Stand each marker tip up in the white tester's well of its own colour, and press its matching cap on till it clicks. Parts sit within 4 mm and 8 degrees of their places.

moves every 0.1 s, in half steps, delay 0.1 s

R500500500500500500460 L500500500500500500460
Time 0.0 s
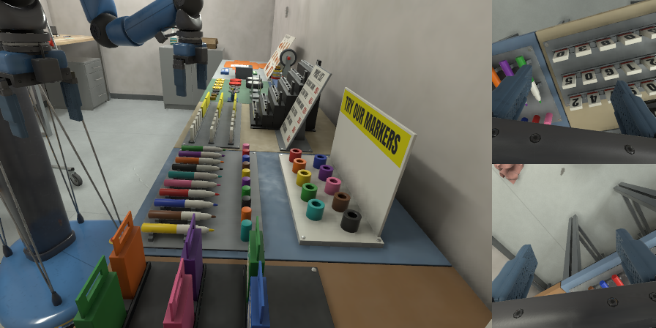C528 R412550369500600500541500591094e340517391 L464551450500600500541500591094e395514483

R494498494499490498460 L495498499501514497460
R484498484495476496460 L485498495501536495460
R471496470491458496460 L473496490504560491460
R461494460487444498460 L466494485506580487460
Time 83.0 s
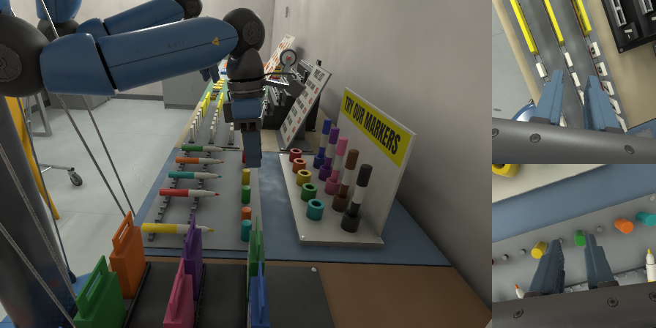C528 R506565370512599496490497401027e428515337 L476546478522590538587500450027e391515429

R400540549504492528500
R402540547504492528500
R408536544504492526500
R425528537504494522500
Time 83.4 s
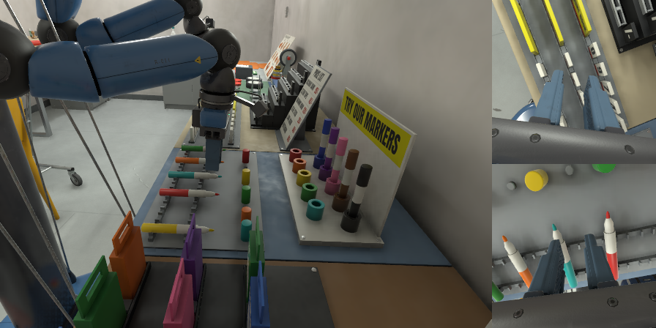C528 R485574380492600498497498400027e423516337 L476546478522590538587500450027e391515429

R448518527503496516500
R473510512501498508500
hold
hold
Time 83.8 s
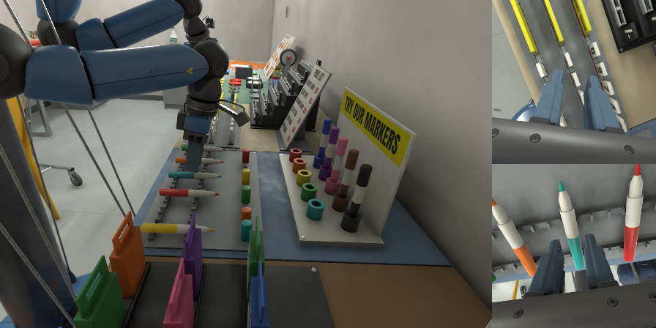C528 R475577385483599499500499400027e421516337 L476546478522590538587500450027e391515429

hold
R500514500501500508500
R498530500501500514473
R498536500501500516500
R496532500501498516500
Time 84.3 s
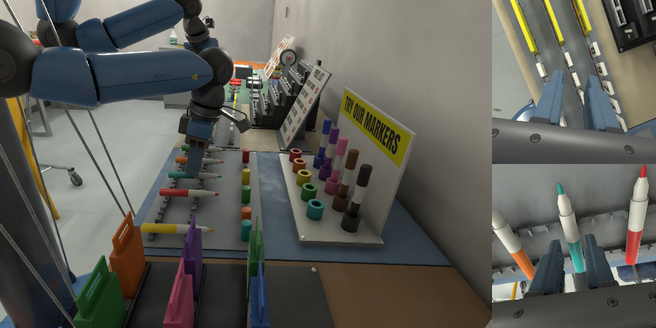C528 R475581385478597500500500400027e423516339 L476546478522590538587500450027e391515429

R498518500
R500504500500500502500
R500500500
hold
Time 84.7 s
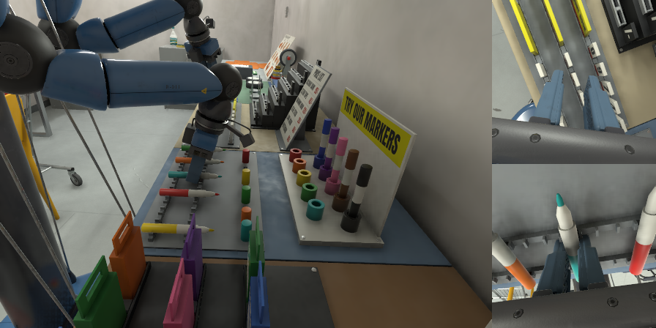C528 R474585385470596500501500400015e427515340 L476546478522590538587500450027e391515429

hold
hold
hold
R504488500499502494500
R510474499499504484500
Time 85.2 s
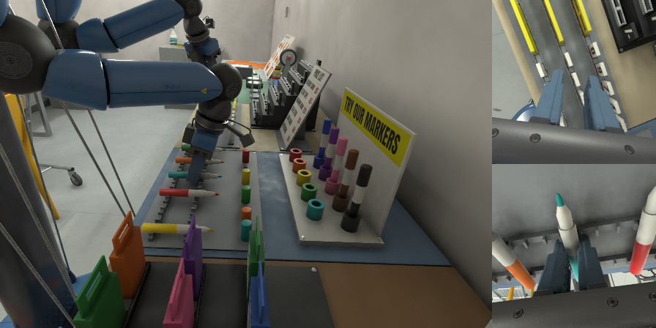C528 R474585385470596500501500400015e427515340 L476546478522590538587500450027e391515429

R520462494496504474500
R533456487493506466500
R543458482493506465500
R550464477493506465500
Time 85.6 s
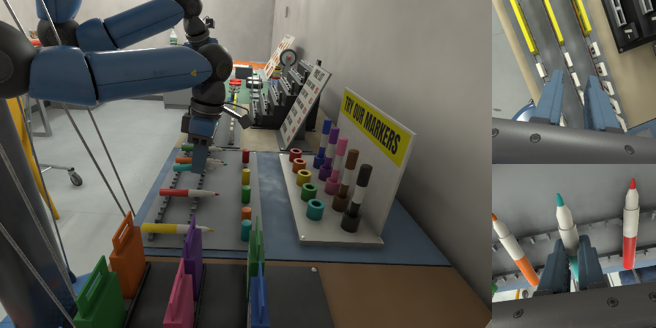C528 R479577384489599498497497400015e422516337 L476546478522590538587500450027e391515429

R554466475493506465500
R554466473495506462500
R552466473495508462500
R552466473493508463500
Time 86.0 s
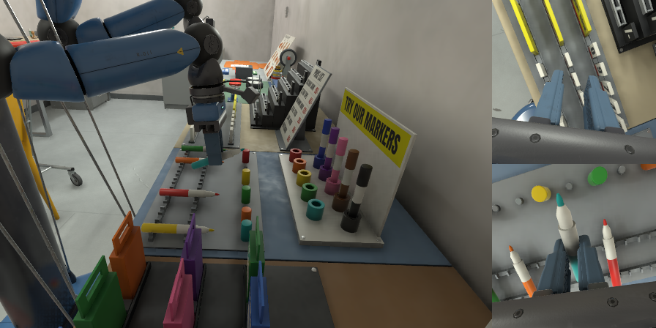C528 R491569378516598493491495401015e417517334 L476546478522590538587500450027e391515429

R552466475493506463500
R554470473493506463500
R558480473493506463500
R560490471495506462500
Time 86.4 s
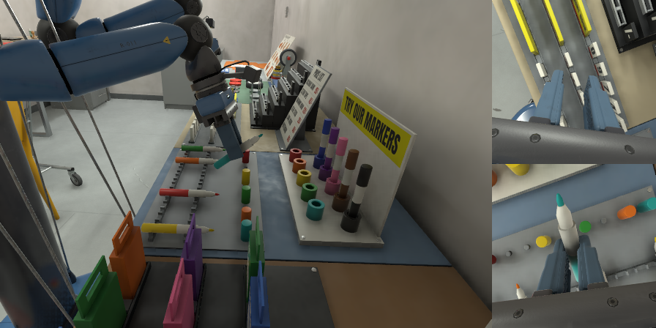C528 R502562372543590487484493402015e414517332 L476546478522590538587500450027e391515429

R559496469495506462500
R559498469493506463500
R560498471493508463500
R560498471495508462500
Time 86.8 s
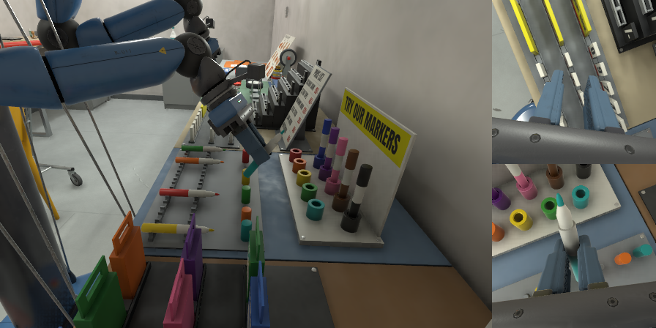C528 R516561366565573480477494403015e413517331 L476546478522590538587500450027e391515429

R560498471495506462500
R559500469495506462500
R559502469495508464500
R558502471493508465500
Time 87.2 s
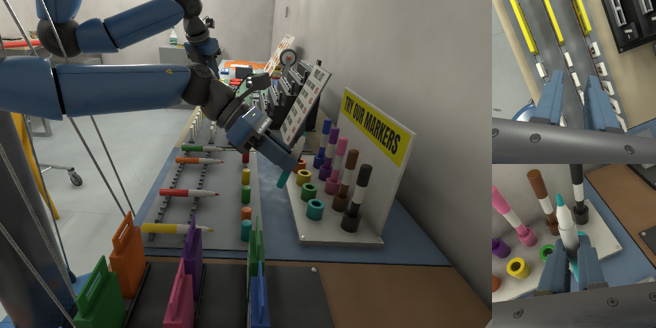C528 R529560359582551473471497404015e415517332 L476546478522590538587500450027e391515429

R544502480496504472500
R529502487498502482500
R513502493499502490500
hold
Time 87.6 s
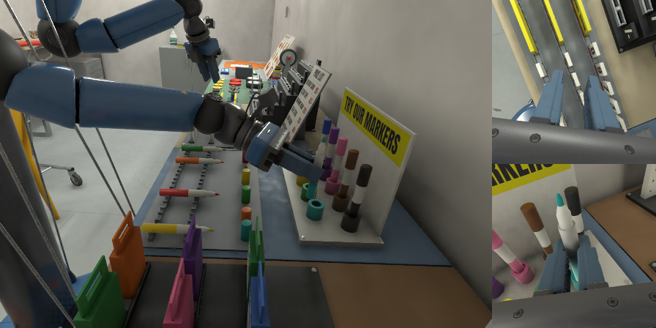C528 R539561354589532469467500406015e421516335 L476546478522590538587500450027e391515429

R500500498
hold
hold
R504502500498500500500
